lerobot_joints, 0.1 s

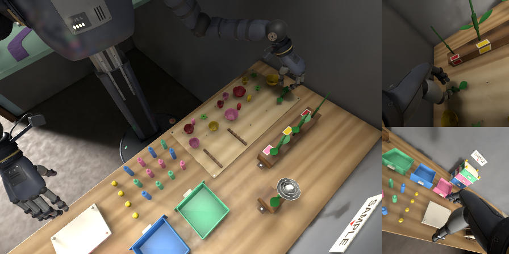R joints 43 82 -63 133 -141 59 -117, 430 -310 214, 0 0 -100, 100 0 0, 96, tips 15 -12 123, 21 106 124, 4 106 125, -13 107 122, -28 104 102. L joints -1 29 28 90 28 -66 -2, 462 555 85, 0 0 -100, -93 -38 0, 22, tips 15 -28 125, 23 -66 125, 7 -65 125, -10 -41 66, -21 -39 59. Torso joints 819. Base. Camera 772 -32 742, -48 21 -85, 54 84 -10
{"right_j1.pos": 43.0, "right_j2.pos": 82.0, "right_j3.pos": -63.4, "right_j4.pos": 132.9, "right_j5.pos": -141.3, "right_j6.pos": 58.9, "right_j7.pos": -116.7, "right_grip.pos": 100, "right_thumb_x.pos": 15.0, "right_thumb_y.pos": -12.0, "right_thumb_z.pos": 123.1, "right_index_x.pos": 21.1, "right_index_y.pos": 105.6, "right_index_z.pos": 124.2, "right_middle_x.pos": 4.0, "right_middle_y.pos": 106.3, "right_middle_z.pos": 125.3, "right_ring_x.pos": -12.5, "right_ring_y.pos": 106.7, "right_ring_z.pos": 121.6, "right_little_x.pos": -28.2, "right_little_y.pos": 104.4, "right_little_z.pos": 102.2, "left_j1.pos": -0.7, "left_j2.pos": 29.4, "left_j3.pos": 27.9, "left_j4.pos": 90.3, "left_j5.pos": 28.5, "left_j6.pos": -66.1, "left_j7.pos": -2.4, "left_grip.pos": 23, "left_thumb_x.pos": 14.7, "left_thumb_y.pos": -28.1, "left_thumb_z.pos": 124.5, "left_index_x.pos": 23.3, "left_index_y.pos": -65.6, "left_index_z.pos": 125.2, "left_middle_x.pos": 6.8, "left_middle_y.pos": -65.3, "left_middle_z.pos": 125.3, "left_ring_x.pos": -9.6, "left_ring_y.pos": -40.6, "left_ring_z.pos": 65.8, "left_little_x.pos": -21.2, "left_little_y.pos": -39.0, "left_little_z.pos": 59.5, "t1.pos": 819.3, "forward.pos": 0.0, "left.pos": 0.0, "turn_left.pos": 0.0}

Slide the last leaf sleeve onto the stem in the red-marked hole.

{"right_j1.pos": 43.0, "right_j2.pos": 81.9, "right_j3.pos": -63.4, "right_j4.pos": 132.8, "right_j5.pos": -141.3, "right_j6.pos": 58.9, "right_j7.pos": -116.7, "right_grip.pos": 100, "right_thumb_x.pos": 14.9, "right_thumb_y.pos": -12.0, "right_thumb_z.pos": 123.1, "right_index_x.pos": 21.1, "right_index_y.pos": 105.6, "right_index_z.pos": 124.2, "right_middle_x.pos": 3.9, "right_middle_y.pos": 106.3, "right_middle_z.pos": 125.3, "right_ring_x.pos": -12.6, "right_ring_y.pos": 106.7, "right_ring_z.pos": 121.6, "right_little_x.pos": -28.2, "right_little_y.pos": 104.3, "right_little_z.pos": 102.2, "left_j1.pos": -0.5, "left_j2.pos": 28.8, "left_j3.pos": 27.4, "left_j4.pos": 88.5, "left_j5.pos": 28.2, "left_j6.pos": -64.1, "left_j7.pos": -3.0, "left_grip.pos": 23, "left_thumb_x.pos": 14.8, "left_thumb_y.pos": -27.8, "left_thumb_z.pos": 124.5, "left_index_x.pos": 23.3, "left_index_y.pos": -66.0, "left_index_z.pos": 125.2, "left_middle_x.pos": 6.7, "left_middle_y.pos": -65.4, "left_middle_z.pos": 125.3, "left_ring_x.pos": -9.6, "left_ring_y.pos": -40.6, "left_ring_z.pos": 65.8, "left_little_x.pos": -21.0, "left_little_y.pos": -38.9, "left_little_z.pos": 59.4, "t1.pos": 819.2, "forward.pos": 0.0, "left.pos": 0.0, "turn_left.pos": 0.0}
